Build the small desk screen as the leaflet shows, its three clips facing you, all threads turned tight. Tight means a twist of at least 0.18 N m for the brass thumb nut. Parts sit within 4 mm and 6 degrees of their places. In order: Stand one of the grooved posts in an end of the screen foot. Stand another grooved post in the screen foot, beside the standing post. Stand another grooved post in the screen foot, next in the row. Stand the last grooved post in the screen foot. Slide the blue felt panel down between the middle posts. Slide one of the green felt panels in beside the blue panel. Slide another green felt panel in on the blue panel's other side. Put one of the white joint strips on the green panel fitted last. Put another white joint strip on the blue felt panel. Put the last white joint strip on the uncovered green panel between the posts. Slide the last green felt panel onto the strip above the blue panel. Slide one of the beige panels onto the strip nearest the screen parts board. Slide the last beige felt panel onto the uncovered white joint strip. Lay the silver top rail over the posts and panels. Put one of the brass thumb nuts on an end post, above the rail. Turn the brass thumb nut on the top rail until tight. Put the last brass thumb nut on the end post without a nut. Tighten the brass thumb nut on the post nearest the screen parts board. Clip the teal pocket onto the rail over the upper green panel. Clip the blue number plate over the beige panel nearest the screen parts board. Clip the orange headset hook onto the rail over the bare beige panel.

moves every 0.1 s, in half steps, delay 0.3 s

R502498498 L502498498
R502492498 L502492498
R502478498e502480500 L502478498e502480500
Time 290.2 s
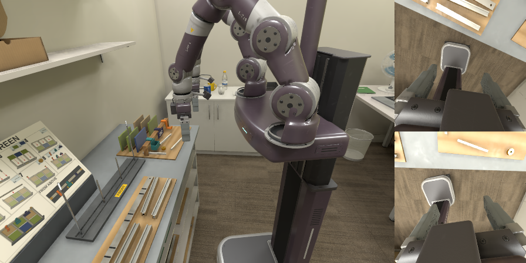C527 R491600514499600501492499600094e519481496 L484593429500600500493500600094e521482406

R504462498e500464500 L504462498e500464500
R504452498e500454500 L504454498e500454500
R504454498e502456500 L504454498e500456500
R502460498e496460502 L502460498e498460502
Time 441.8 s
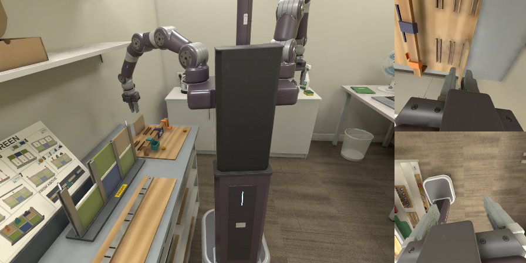C527 R630587552501600501600499500094e613468527 L392625573504599514402501519020e431521536

L502510500
hold
hold
hold
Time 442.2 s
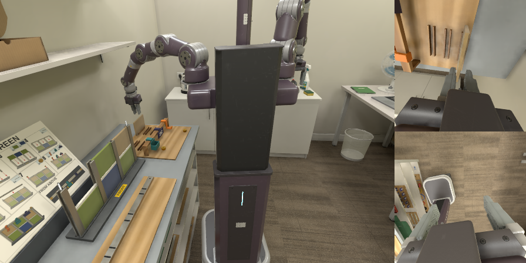C527 R630587552501600501600499500094e613468527 L391632581504599516402500519020e432532540

L502512502
L502526502
L502536504
L502538506
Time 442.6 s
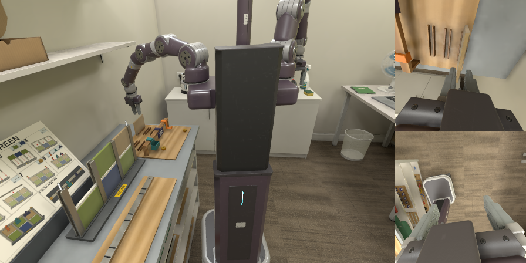C527 R631588552501600501600499500094e613468527 L391633581503599516402500519020e432532540

L502534504
L502526502502498500500
hold
L502502498
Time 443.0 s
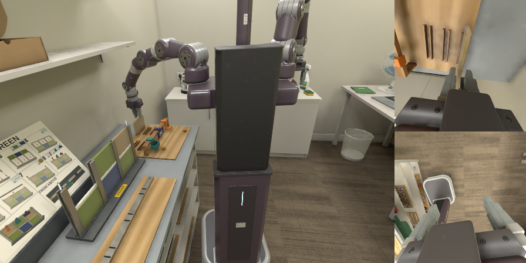C527 R630587552501600501600499500094e613468527 L391640583503599516402500519020e432540540

hold
L502498498500500500487
hold
hold
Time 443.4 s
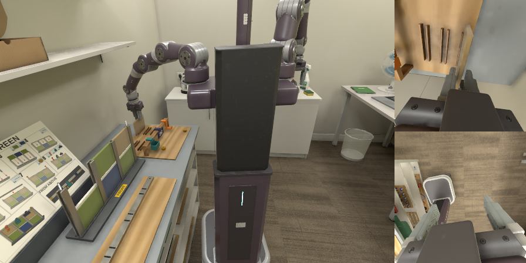C527 R630587552501600501600499500094e613468527 L391644583503598517402500519020e433544540

hold
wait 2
L502480498
L504458498
L508430498
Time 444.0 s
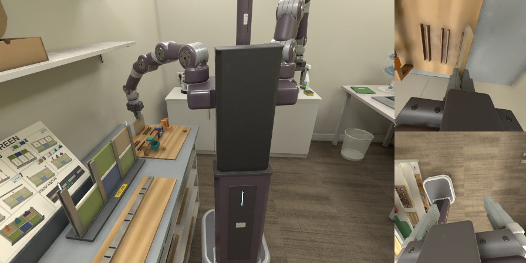C527 R630587552501600501600499500094e613468527 L391644583504598517402500519008e433545540

L518410491
L531398474
L539400454
L546410431
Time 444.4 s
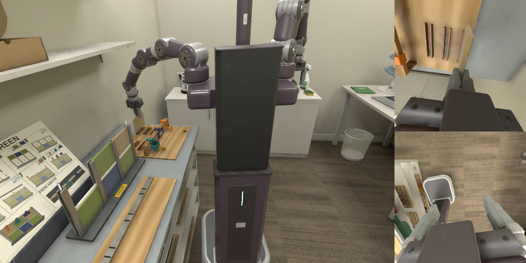C527 R630587552501600500600499500094e613468527 L392634583503598517402500518008e433529540

L551420411
L554434395496500500500
L554444387494500500500
L549450381492500502500
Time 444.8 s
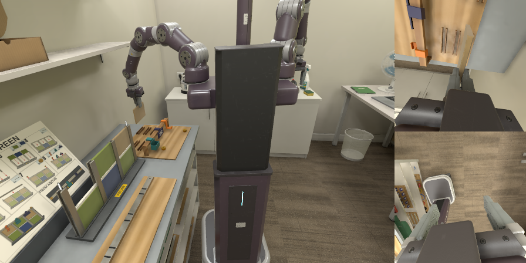C527 R631588552501600500600499500094e613468527 L399616575503598518402499518008e436510536

L543452375490498503500
L535450372490498503500
L529448370490500501500
L521450371
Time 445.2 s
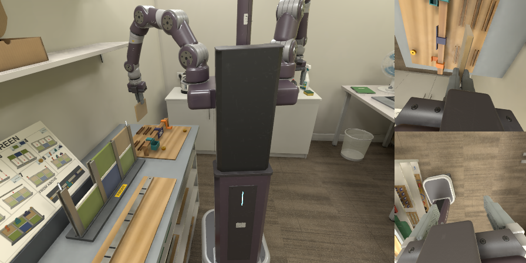C527 R631588552501600500600499500094e613468527 L410604552501599515402498518008e443490523

L511448371496500496500
L497446374502498494500
L487446375506498494500
L475446377508500496500
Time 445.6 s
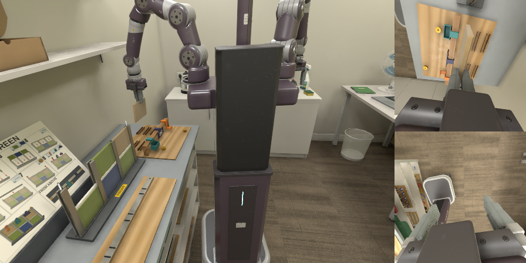C527 R631588552501600500600499500094e613468527 L416593525499599510402497518008e450477508

L465446380508500496500
L455448386
L450454391
L450460401498498500500
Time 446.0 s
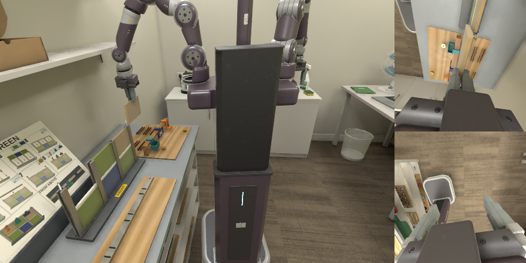C527 R631588552501600501600499500094e613468527 L414582500502599515401499517008e455471492

L457468412
L470484438
L484500465
L493504486
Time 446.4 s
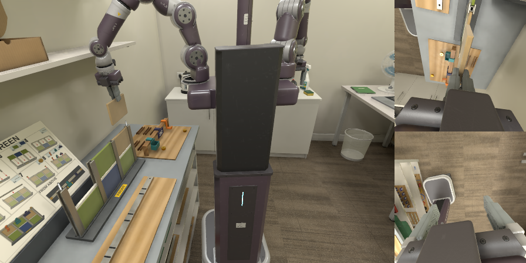C527 R631587552501600501600499500094e613468527 L403571475503598518401500516008e452472479

hold
L500498500
hold
hold
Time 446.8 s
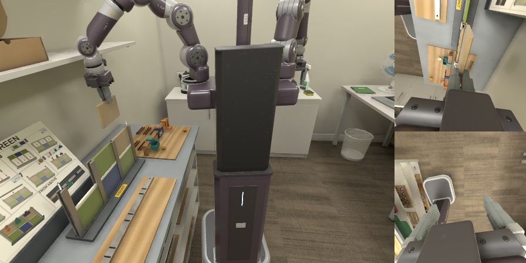C527 R630587551501600501600499500094e613468527 L400571468503598517401500516008e450473477

hold
hold
L502500502
hold
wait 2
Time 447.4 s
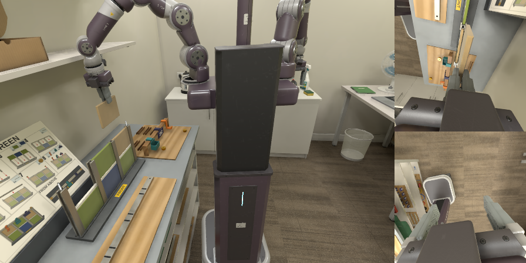C527 R631587551501600501600499500094e613468527 L400571468503598517401500516008e450473477

B497500500
B489501500
B477503499
B465505499
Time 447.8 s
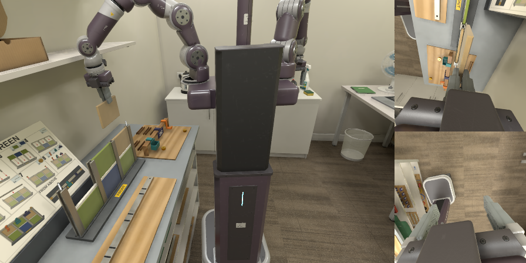C527 R631588551501600501600499500094e613468526 L400571468503599517401500516008e450473477

B454507499
B447508499
B441509499
B437509499
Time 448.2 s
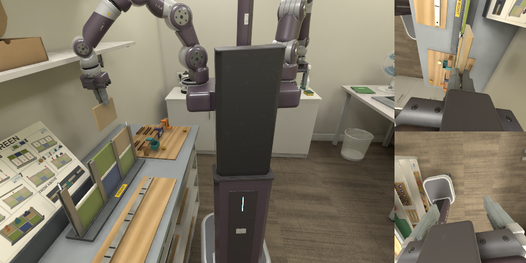C527 R629588538501600500600499500094e611467512 L398571456503599517401500516008e448473463

B436509498
B437508498
B442508499
B448507499
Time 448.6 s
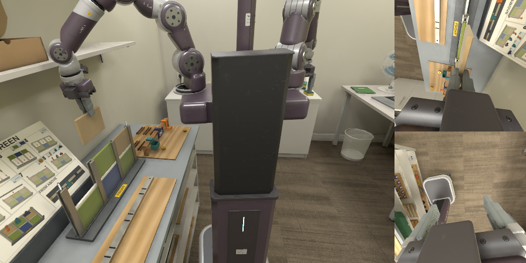C527 R625587511501600500600499500094e607468486 L394571430503598517401500517008e444473438

B458506499
L500498508 B468505499
B480503500
B492501500
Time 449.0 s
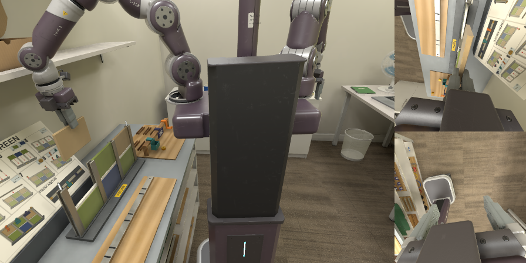C527 R622587487501600501600499499094e604468464 L390571406503598518401500517008e441473416

hold
hold
hold
hold
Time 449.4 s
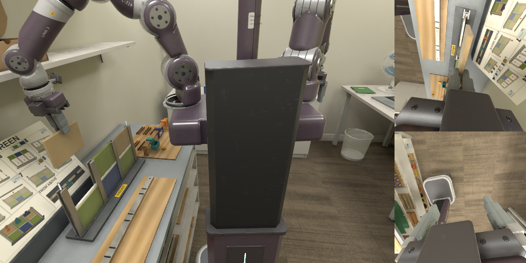C527 R621587483501600501600499499094e603468459 L390571402503598517401500517008e440473411

hold
hold
hold
hold
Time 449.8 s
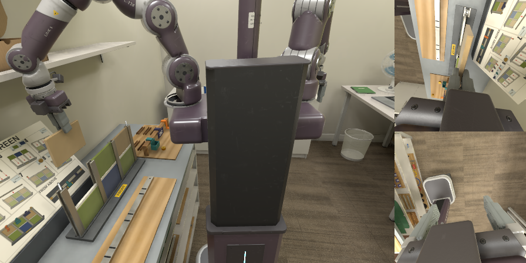C527 R621587483501600501600499499094e603468459 L390571403503598517401500517008e440473411

L502512500
L502528496
L503550490
L503562488500498500500
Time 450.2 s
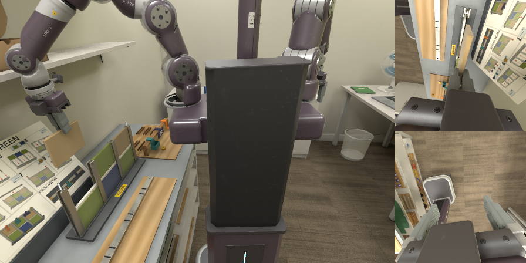C527 R621587483501600501600499499094e603468459 L390571403503598517401500517008e440473411

L503556490
L504538494
L504518498
hold
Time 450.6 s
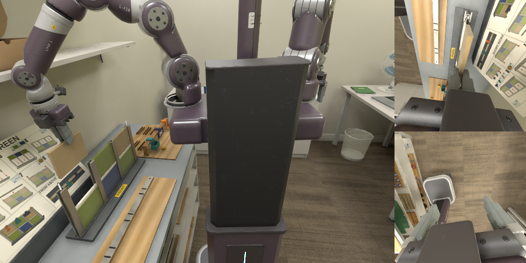C527 R621587483501600501600499499094e603468459 L390583401503598517401501516008e436478408

hold
hold
L500506496
L500514492
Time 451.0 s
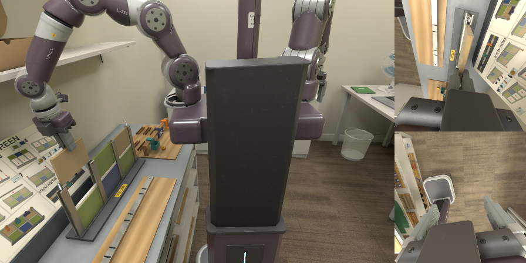C527 R621587483501600501600499499094e603468459 L390586400503598517401500516008e434481407

L500516494
L500514498
L500508502
hold
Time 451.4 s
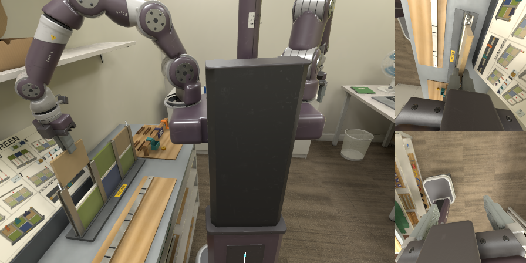C527 R621587483501600501600499499094e603468459 L390589399503598517401500516008e432482406

hold
L502498500
L502502500
L502514500
L500532500
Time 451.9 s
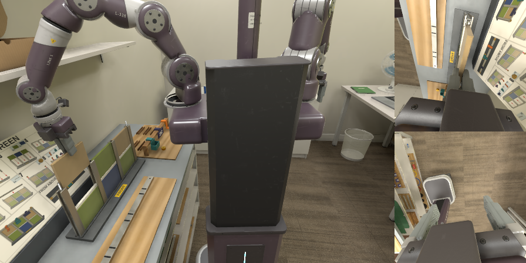C527 R621587483501600501600499499094e603468459 L390590399503598517401500516008e432483406

L500560500
L500582500
L502586500
L502572500500498502500
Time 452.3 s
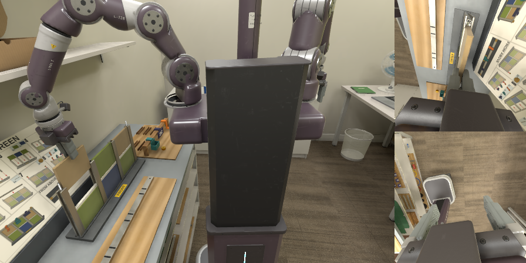C527 R622587483501600501600499499094e603468459 L390595399503598517401500516008e430485406

L502550500
L502528500
hold
hold
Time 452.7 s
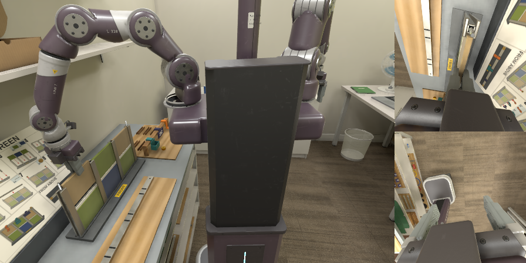C527 R621587483501600501600499499094e603468459 L390612399503598518401500516008e424497403

hold
hold
L502504500500500500512
hold
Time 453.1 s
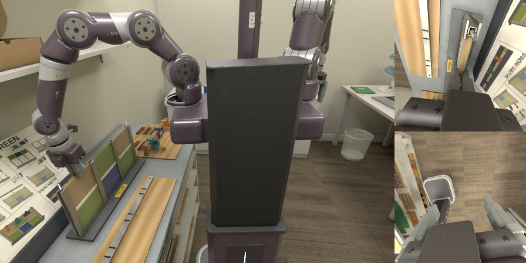C527 R622588483501600501600500499094e603468459 L390614399502598518401499515008e423499403

hold
hold
L502488502
L502472502
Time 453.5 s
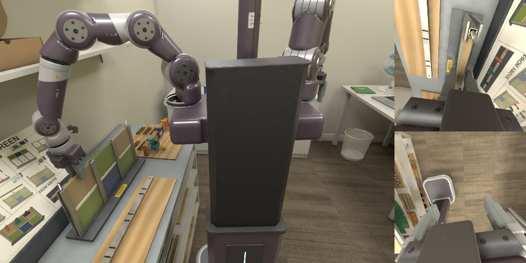C527 R621587483501600501600499499094e603468459 L390615399502598518401500515020e423500402

L512454499496502498520
L532438494492502498500
L564444490486500497500
L599470484480500495500
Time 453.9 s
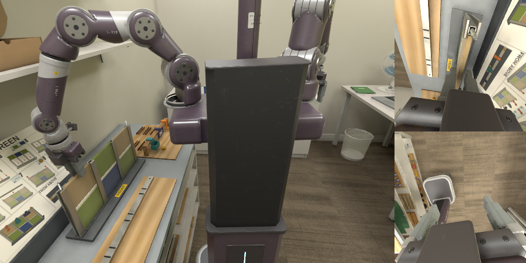C527 R621587483501600501600499499094e603468459 L390611399502598517401500516022e424498403

L619492485480500497500
L621506487488500501500
L602518492494500502500
L568526498496500502500
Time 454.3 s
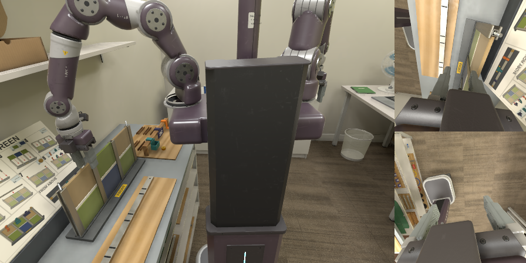C527 R621587483501600501600499499094e603468459 L408603396504600504401503516040e435484406

L538548502496500502500
L522580503
Re500500502 L512608503498500502500e463596478
Re500500504 L506620502e459612476
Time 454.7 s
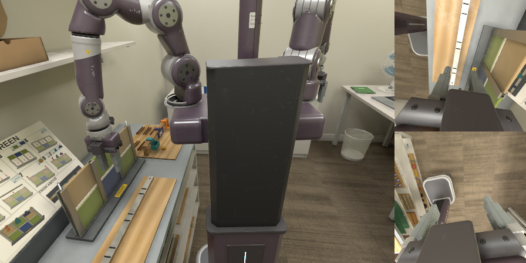C527 R622588483501600501600499499094e603468459 L423607395501600501401501516040e440483404

L504624502e446618471
L504620502
L502600500
L502572500
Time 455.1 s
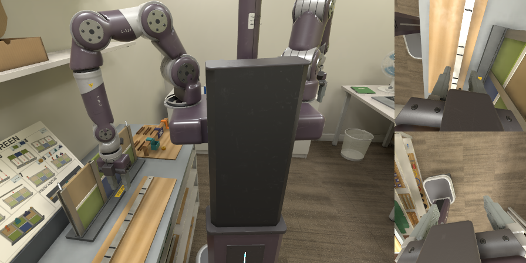C527 R622587483501600501600499499094e603468459 L426633396501600501401501516040e429507398

L502540500
L502516502
hold
hold
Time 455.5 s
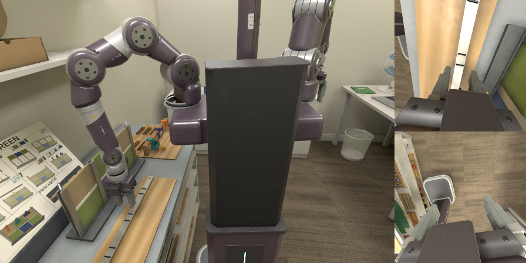C527 R621587483501600501600499499094e603468459 L426649395501600500401501516040e425521396

hold
L500518494500498500497
L499536490
L499550488
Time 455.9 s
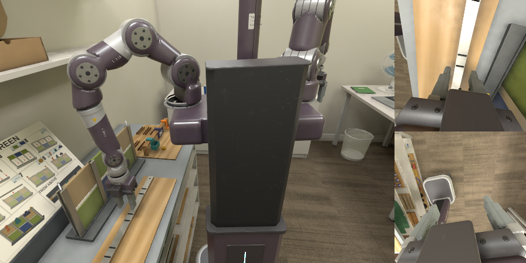C527 R622587483501600501600499499094e603468459 L426650396500600500401500516040e425524396

L497554488
L498548494
L500534500
L502518502
